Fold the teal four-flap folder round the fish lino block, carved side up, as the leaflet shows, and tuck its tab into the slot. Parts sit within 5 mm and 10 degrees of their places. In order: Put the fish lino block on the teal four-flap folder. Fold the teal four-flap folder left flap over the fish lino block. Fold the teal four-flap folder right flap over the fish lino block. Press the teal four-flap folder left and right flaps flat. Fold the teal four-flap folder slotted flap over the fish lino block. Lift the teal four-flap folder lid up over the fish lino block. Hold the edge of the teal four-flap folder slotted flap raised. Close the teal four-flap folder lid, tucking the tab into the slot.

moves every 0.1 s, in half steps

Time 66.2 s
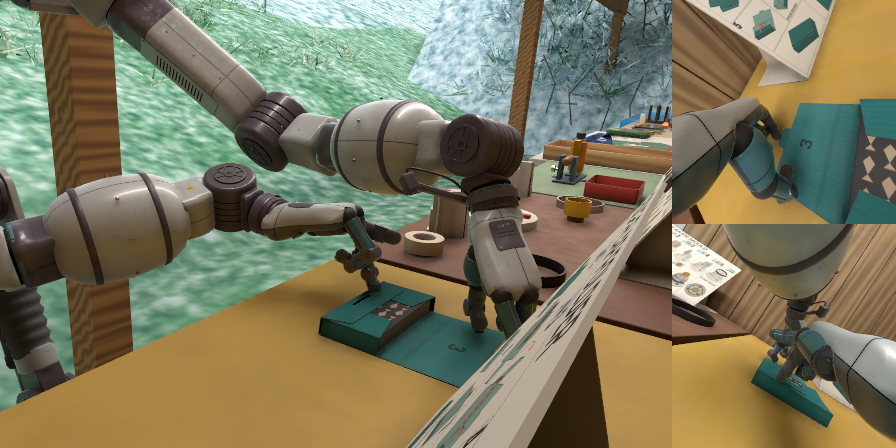C517 R515576431556576469566436462000t576604611i527560654m509554593e366563400 L552582402508599510481492598030t524477635i524406637m508446593e473532508

Rt459449485
Rt460449485i500491497
Rt459448484i500491496
Rt461450486i500490496 Li501505499
Rt462449486i500489495
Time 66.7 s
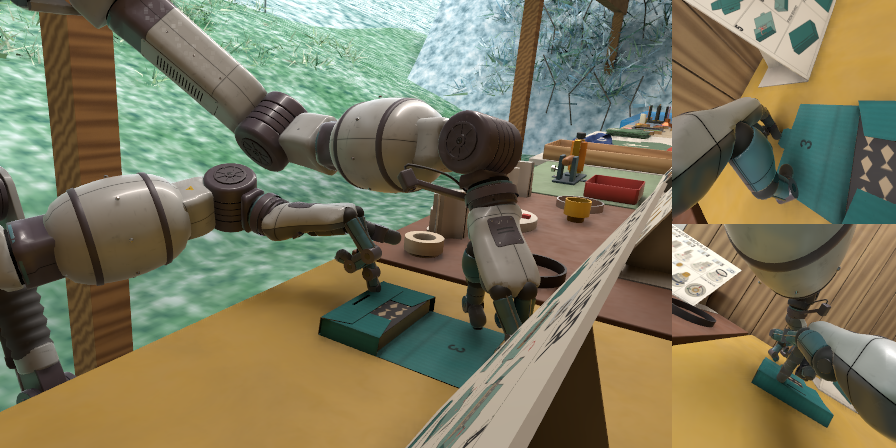C517 R515576431556576469566436462000t577605609i526560654m509554593e366563401 L552581402508599510481492598031t524477635i524405637m508446593e473532508

Rt461449487i499492497 L498500501i501506499
Rt457447492i499491496 L500496500501502502500
Rt454445492i499492497 L498492501
Rt455446494i499490496 L493492505500502500500i501506498
Rt455446494i500491496 L490496508
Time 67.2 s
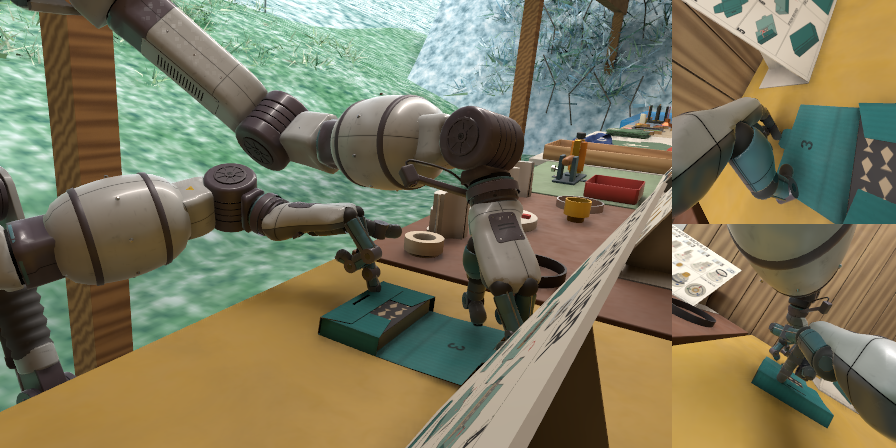C517 R515576431556576469566436462000t582607603i526560654m509554593e366563401 L552579402508599510482492598030t524477635i524406637m508446593e473532508

Rt455446493i500490496 L487502511
Rt453444492i501490496 L489504510
Rt453444492i500492497 L493506509
Rt454445493i501490496 L494508506i500501500
Rt454446494i501489495 L493510505i500499500
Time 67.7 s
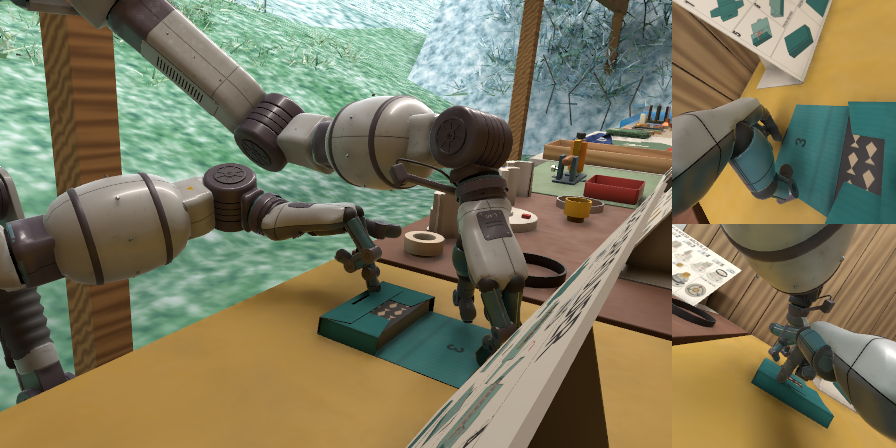C517 R515576431556576469566436462000t582607603i526560654m509554593e366563401 L549580405508599510482492598028t524477635i525411635m508446593e472533512

Rt454445493i501489496 L495510504
Rt452444492i501491496 L497510503i499498501
Rt452443492i501492496 L498504501i499498501
Rt453445493i501491496 L502496499i499497501
Rt451443492i501493497 L505486496
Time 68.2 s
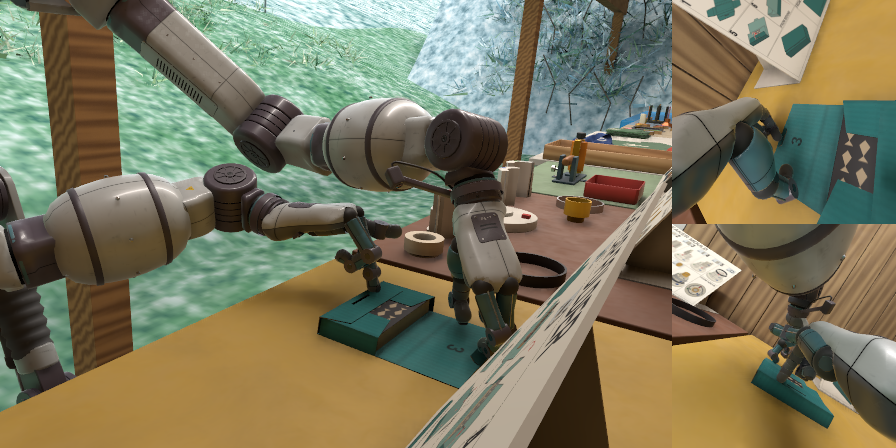C517 R515576431556576469566436462000t582607603i526559653m509554593e366563401 L548580405508599510482492598029t524477635i524409636m508446593e472534513

Rt453445493i500495498 L509480495i499498501
Rt451444492 L525482506
Rt451443492 L547492524
R499514498t453444492i502490496 L549508531
Rt452445493i500494498 L534526524
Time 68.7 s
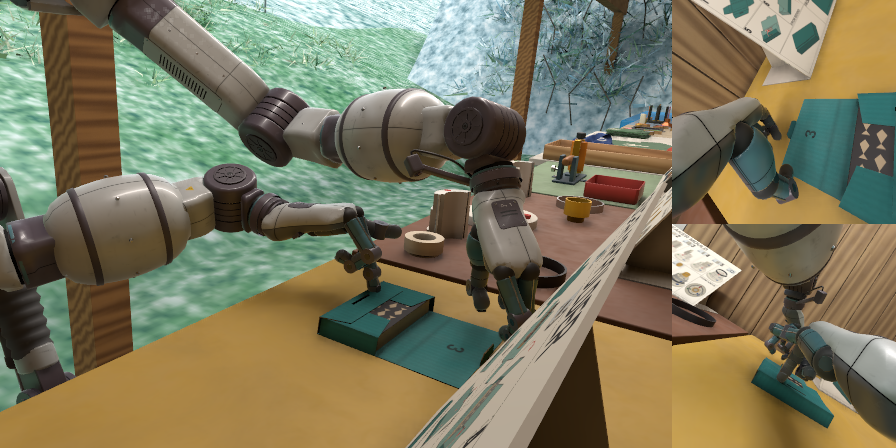C517 R515576431556576469566436462000t582607603i526560653m509554593e366563401 L555577408508599510482492598030t524477635i524406637m508446593e475531512

R499516498t453445493i502489496 L514534514
Rt453445493i501494498 L504528505
Rt451443492 L502516499
Rt450443492i501493497
Rt452445493
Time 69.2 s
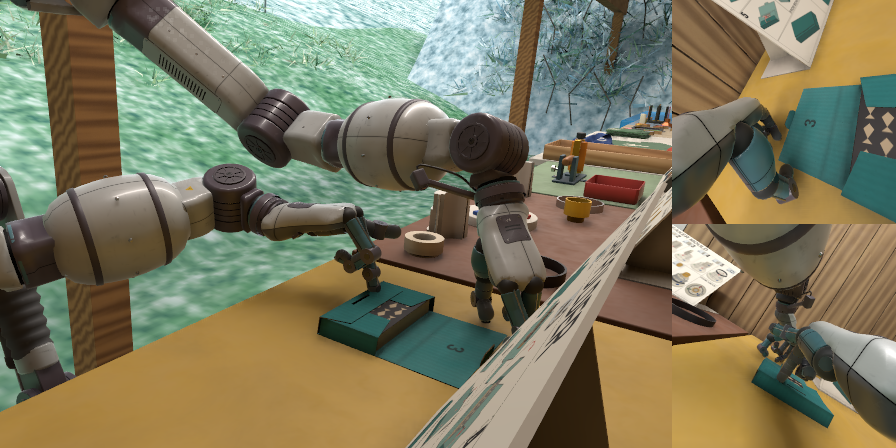C517 R515576431556576469566435462000t580606605i526561654m509554593e366563401 L557582410508599509482492598030t524477635i524407637m508446593e474531512

Rt454446491i500493497
Rt459448487i501489496 Li500499500
Rt461449486i499495499
Rt460447484i500489496 L499504503
Rt460448487i499492497 L495504504
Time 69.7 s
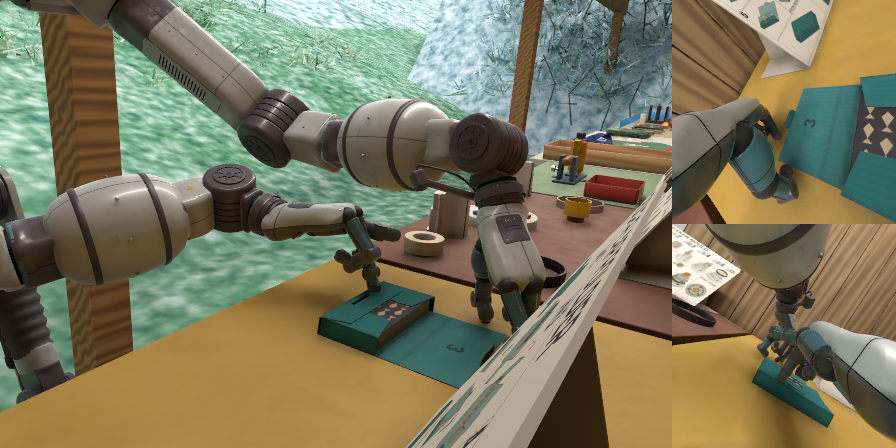C517 R514576431556576469566436462000t580607605i525561654m509554593e366563401 L557582410508599509482492598030t524477635i524407636m508446593e474531512

Rt457447492i499490496 L493504505
Rt454444492 L494504506
Rt453444492i500490496 L496504506
Rt453444492 L498504505
Rt454445493 L497504503
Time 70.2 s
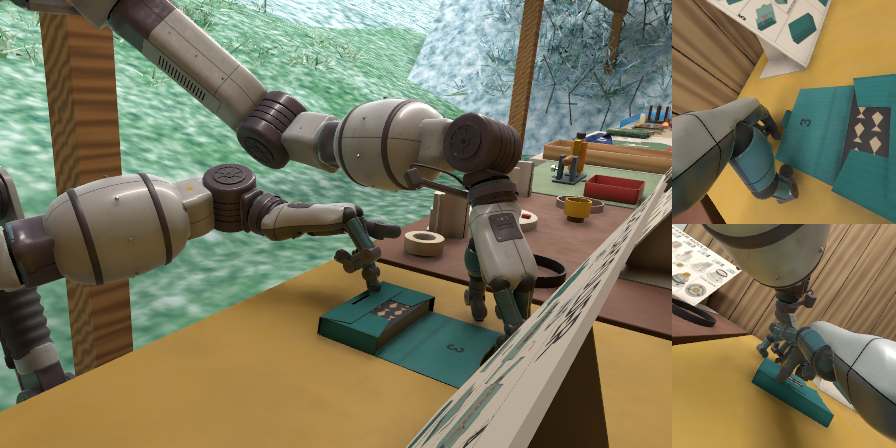C517 R515576431556576469566435462000t582607603i526560654m509554593e366563401 L555582411508599509482492598030t524477635i524406636m508446593e473532514

Rt454446493i500491496 L497504503
Rt452444492i500491497 L497504503i500501500
Rt452444492i500492497 L502502499500500500500
Rt454445493i500493497
Rt454445493i501490496 Li500503500
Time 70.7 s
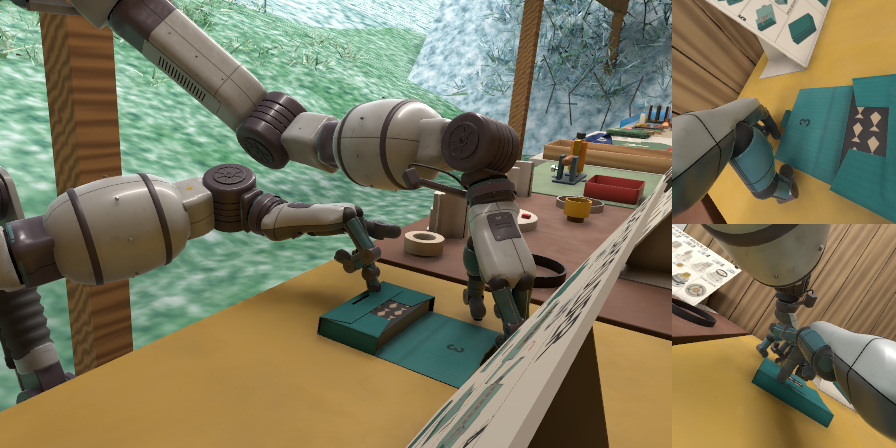C517 R515576431556576469566436462000t582607604i526561654m509554593e366563401 L555582412508599509482493598031t524477635i524406637m508446593e473533515

Rt453445492i501491496
Rt451443492i500493497
Rt451443492 Li500502499
Rt453445493i500495498
Rt453445493i502490496 L500502500501502502500
Rt453444492i500495498 L500498500i501503499
Rt451443492i502489496 L504498499
